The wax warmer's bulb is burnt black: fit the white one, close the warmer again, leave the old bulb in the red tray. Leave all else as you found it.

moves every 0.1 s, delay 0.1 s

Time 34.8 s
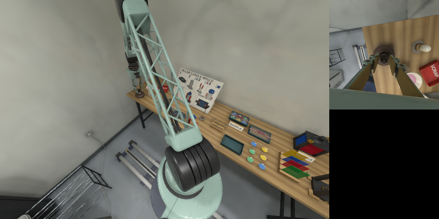C549 R433682478500600500581500559040e467512403

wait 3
R500501500
R500501500500500500490
hold
hold
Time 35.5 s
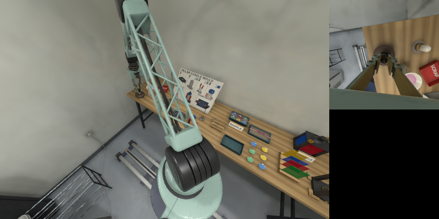C549 R433682478500600500581500559024e467513403

hold
hold
R500501500500483500500
R500501500500466500500
R500501500500457500500
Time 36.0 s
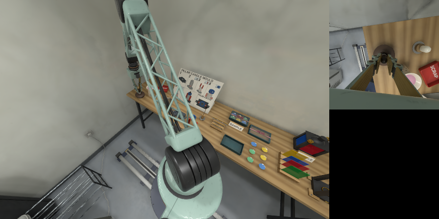C549 R433682478500600500576500566024e467513403

R500501500500457500500
R500501500500457500500
R500501501500457500500
R500501501500457500500
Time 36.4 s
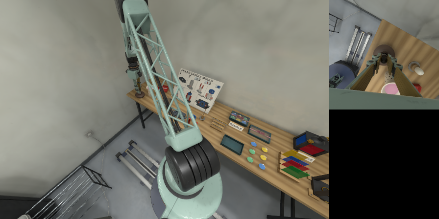C549 R433682478500600500524500597024e467513403

R500501501500457500500
R500501501500457500500
R501501502500457500500
R500501502500457500500
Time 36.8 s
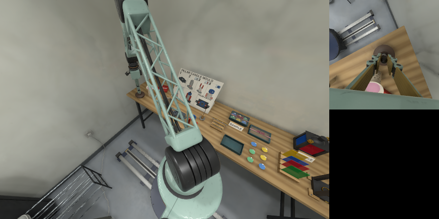C549 R433682477500600500463500593024e467513403

R500501502500457500500
R500501503501457500500
R500501503501457500500
R500501503501457500500
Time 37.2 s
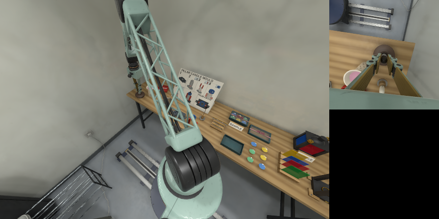C549 R433682477500600499416500554024e467512403

R499501503501457500500
R499501503501457500500
R499500503501457500500
R499500503501457500500
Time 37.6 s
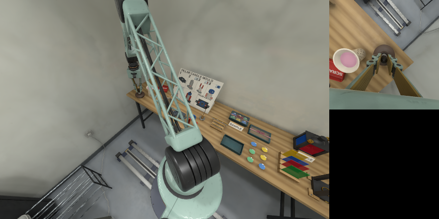C549 R434682477500600499400500494024e467513403

R499500503501457500500
R498500503501457501500
R498500502500457501500
R498500502500457500500
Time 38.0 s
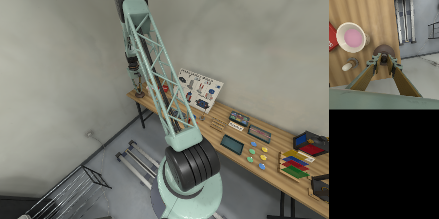C549 R434682477500600500422500437024e467512403

R498500501501457500500
R498500501501457501500
R498500501500457501500
R498500500500457500500
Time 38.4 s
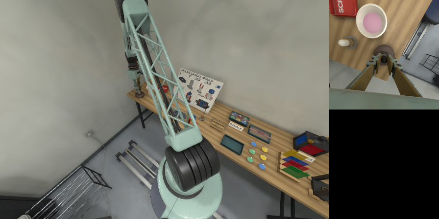C549 R434682478500600500473500404024e467512403

R498500500500458500500
R498500499500457501500
R500500499500457500500
R500500499500457500500
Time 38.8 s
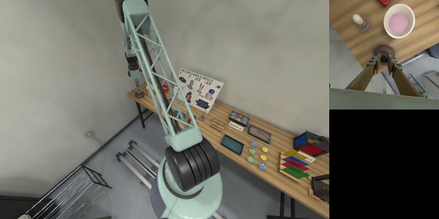C549 R433682478500600500534500406024e467512403

R500500499500457500500
R501500499500457500500
R501500499500457500500
R501500499500457499500
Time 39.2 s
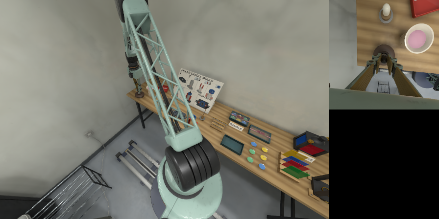C549 R433682478500600500582501443024e467512403

R501500499500457500500
R501500499500457500500
R502499499500463500510
R502500500500478499500
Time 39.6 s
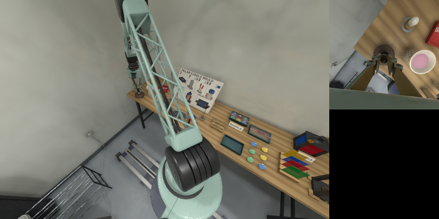C549 R433682478499600500600501502024e467512403

hold
R502500500500499500500
hold
R500499500500500500500
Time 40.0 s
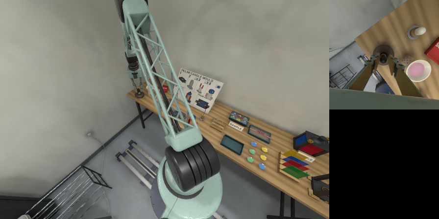C549 R433682478500600500598500521035e467512403

R499500500500505500500
R500500500500520500500
R500500500500535500500
R500500500500542500500
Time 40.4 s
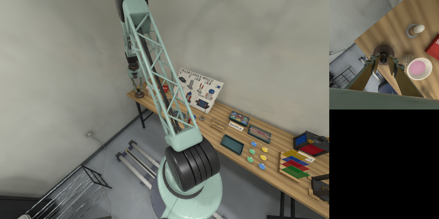C549 R433681478500600500600500509035e467512403

R500500500500543500500
R500500500500543500500
R500500500500542500500
R500500500500542500500
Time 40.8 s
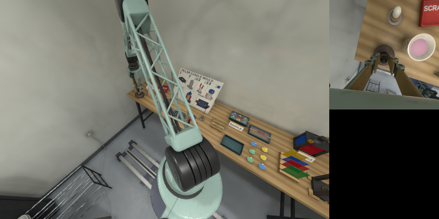C549 R433681478500600500586500450034e467512402

R500500500500542500500
R500500500500542500500
R500500500500543500500
R500500500500542500500
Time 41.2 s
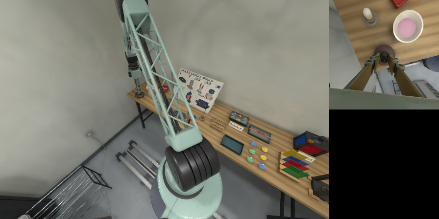C549 R433681478500600500542500409034e467512402

R500500500500542500500
R500500500500542500500
R500500500500543500500
R500500500500542500500
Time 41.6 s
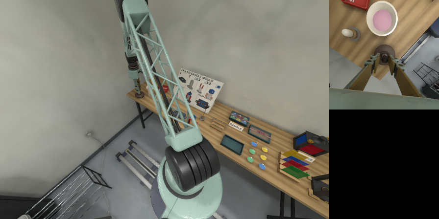C549 R433681478500600500481500402034e467512402

R500500500500542500500
R500500500500542500500
R500500500500542500500
R500500500500542500500
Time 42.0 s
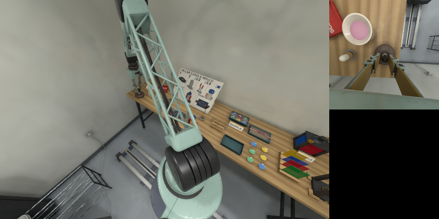C549 R433681478500600500427500431034e467512402

R500500500500542500500
R500500500500543500500
R500500500500543500500
R500500500500542500500
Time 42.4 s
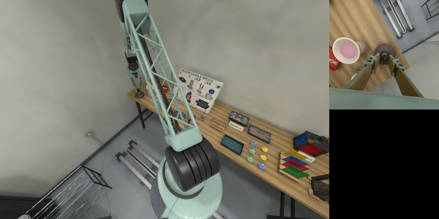C549 R433681478500600500401500486034e467512403

R500500500500542500500
R500500500500542500500
R500500500500542500500
R500500500500543500500
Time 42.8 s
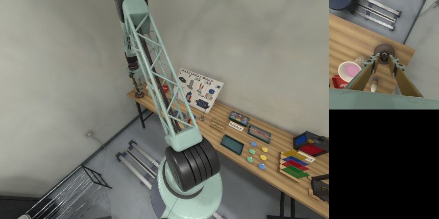C549 R433681478500600500411500546034e467512403

R500500500500542500500
R500500500500542500500
R500500500500542500500
R500500500500542500500
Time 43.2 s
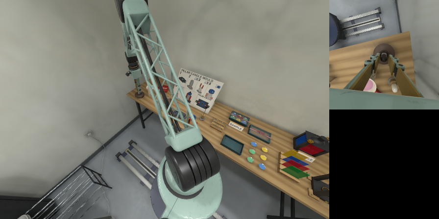C549 R433681478500600500455501589034e467512403

R500500500501543500500
R500500500501543500500
R500500500500542500500
R500500500500542500500
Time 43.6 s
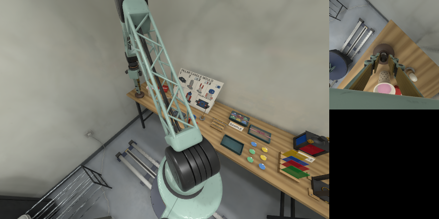C549 R433681478500600500516500599035e467512403

R500500500500542500500
R500500500500542500500
R500500500500534500500
R500500500500519500500
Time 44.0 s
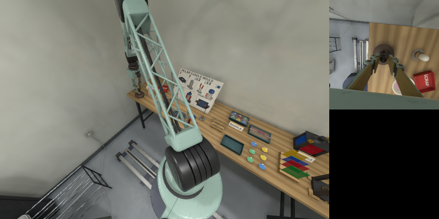C549 R433681478500600500570500572035e467512403

hold
hold
R500501500500499500485
hold
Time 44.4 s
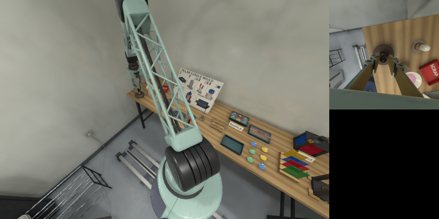C549 R433681478500600500581500559035e467512403

hold
hold
hold
hold
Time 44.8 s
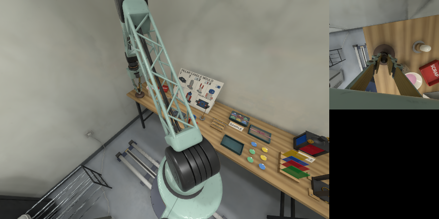C549 R433682478500600500581500559025e467512403

R501499501500500500492
hold
hold
R501499501500483500500
R501499501500465500500
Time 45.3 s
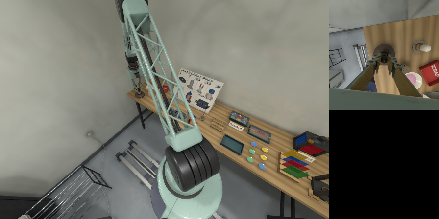C549 R433682478500600500580500561024e467512403

R501499501501457500500
R501499501501457500500
R501499501500457500500
R501499501500457499500
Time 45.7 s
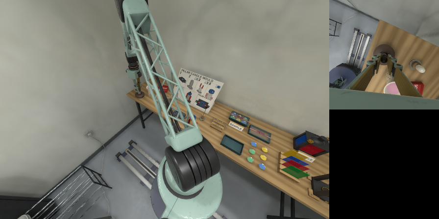C549 R433681477499600500531500595024e467512403

R501499501500457500500
R501499501501457500500
R501499502501457500500
R501499502501457499500
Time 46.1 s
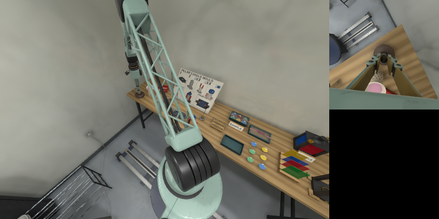C549 R433681477499600500470500595024e467512403

R501499502500457499504
R500499501500457500500
R500499501500457500500
R500499502501457500500
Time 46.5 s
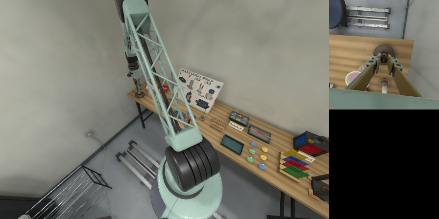C549 R433681477500600499420500561024e467512403

R500499502501456500500
R500499502500456500500
R500499502500457500500
R500499502501457500500
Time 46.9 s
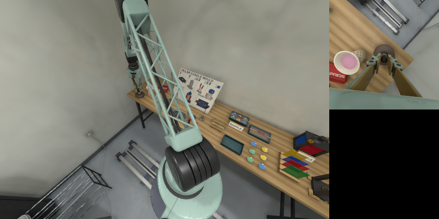C549 R433681477500600499400500502024e467512403

R500499502501457500500
R500499502501457500500
R500499502500457500500
R499499501501457500500
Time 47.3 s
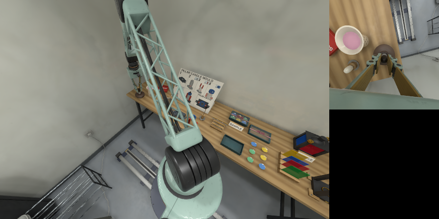C549 R433681477500600499417500444024e467512403

R499499501501456501500
R499499501500456501500
R500499502500457500500
R499499501500457500500
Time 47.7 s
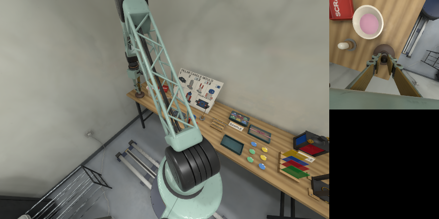C549 R433681477500600499465499406024e467512403

R499499501501457500500
R499499501501457501500
R499499501500457500500
R499499501500457500500
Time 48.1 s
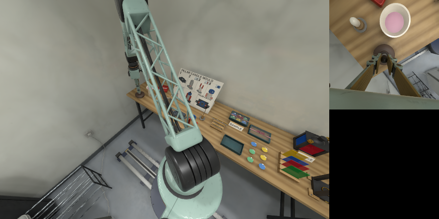C549 R433681477500600500526500403024e467512402

R499499501500457500500
R499499501500457501500
R499499501500457501500
R499499501501457500500
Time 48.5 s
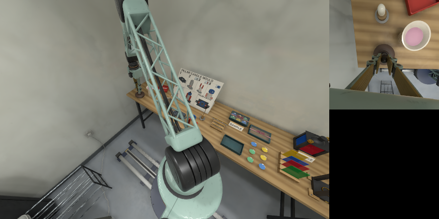C549 R433681478500600499577500437024e467512403

R499499501501456500500
R499499500501456501500
R500499500500457501500
R500499500500463500510
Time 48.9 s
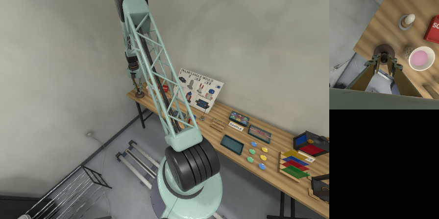C549 R433681478500600500600500494024e467512402

R500499501500478500500
hold
R500500500
R500500499500506500500
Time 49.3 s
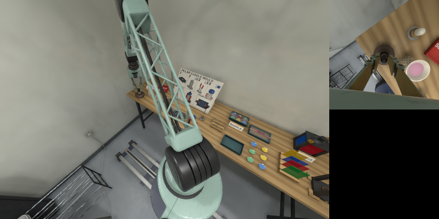C549 R433681478500600500598500522035e467512402

R500500500500521500500
R500500500500535500500
R500500500500542500500
R500500500500543500500
